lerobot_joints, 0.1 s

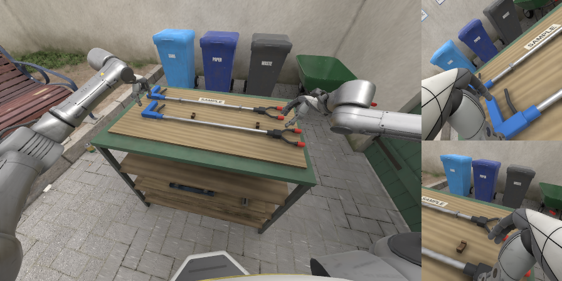R joints 35 95 -47 126 51 -40 93, 601 -387 974, 16 42 -89, 94 -34 1, 63, tips 12 11 134, 25 90 135, 7 91 135, -11 43 71. L joints 63 42 -40 79 58 -71 18, 821 233 976, 2 0 -100, -93 37 -1, 42, tips 12 -11 134, 17 -91 135, 6 -47 79, -11 -43 71. Torso joints 673. Base. Camera 135 -10 1372, 68 -8 -73, -12 -99 0
{"right_j1.pos": 34.8, "right_j2.pos": 94.6, "right_j3.pos": -47.4, "right_j4.pos": 126.4, "right_j5.pos": 51.3, "right_j6.pos": -40.1, "right_j7.pos": 92.5, "right_grip.pos": 61, "right_thumb_x.pos": 12.1, "right_thumb_y.pos": 10.9, "right_thumb_z.pos": 133.6, "right_index_x.pos": 25.2, "right_index_y.pos": 90.1, "right_index_z.pos": 135.4, "right_middle_x.pos": 7.0, "right_middle_y.pos": 90.6, "right_middle_z.pos": 135.3, "right_ring_x.pos": -10.7, "right_ring_y.pos": 43.3, "right_ring_z.pos": 70.6, "left_j1.pos": 62.7, "left_j2.pos": 42.3, "left_j3.pos": -39.9, "left_j4.pos": 78.8, "left_j5.pos": 57.5, "left_j6.pos": -71.3, "left_j7.pos": 17.7, "left_grip.pos": 40, "left_thumb_x.pos": 12.1, "left_thumb_y.pos": -11.1, "left_thumb_z.pos": 134.0, "left_index_x.pos": 16.6, "left_index_y.pos": -91.1, "left_index_z.pos": 135.2, "left_middle_x.pos": 6.3, "left_middle_y.pos": -46.7, "left_middle_z.pos": 79.3, "left_ring_x.pos": -11.1, "left_ring_y.pos": -43.2, "left_ring_z.pos": 70.7, "t1.pos": 672.9, "forward.pos": 0.0, "left.pos": 0.0, "turn_left.pos": 0.0}

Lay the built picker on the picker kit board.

{"right_j1.pos": 37.1, "right_j2.pos": 97.0, "right_j3.pos": -46.6, "right_j4.pos": 126.8, "right_j5.pos": 56.7, "right_j6.pos": -40.5, "right_j7.pos": 89.9, "right_grip.pos": 62, "right_thumb_x.pos": 11.9, "right_thumb_y.pos": 10.5, "right_thumb_z.pos": 133.6, "right_index_x.pos": 24.7, "right_index_y.pos": 90.1, "right_index_z.pos": 135.3, "right_middle_x.pos": 7.2, "right_middle_y.pos": 91.3, "right_middle_z.pos": 135.1, "right_ring_x.pos": -10.8, "right_ring_y.pos": 43.1, "right_ring_z.pos": 70.8, "left_j1.pos": 64.6, "left_j2.pos": 42.9, "left_j3.pos": -39.2, "left_j4.pos": 78.2, "left_j5.pos": 59.0, "left_j6.pos": -73.0, "left_j7.pos": 17.0, "left_grip.pos": 40, "left_thumb_x.pos": 12.4, "left_thumb_y.pos": -10.7, "left_thumb_z.pos": 134.0, "left_index_x.pos": 16.0, "left_index_y.pos": -90.2, "left_index_z.pos": 135.2, "left_middle_x.pos": 6.3, "left_middle_y.pos": -46.7, "left_middle_z.pos": 80.3, "left_ring_x.pos": -11.1, "left_ring_y.pos": -43.2, "left_ring_z.pos": 70.7, "t1.pos": 672.7, "forward.pos": 0.0, "left.pos": -0.1, "turn_left.pos": 0.0}
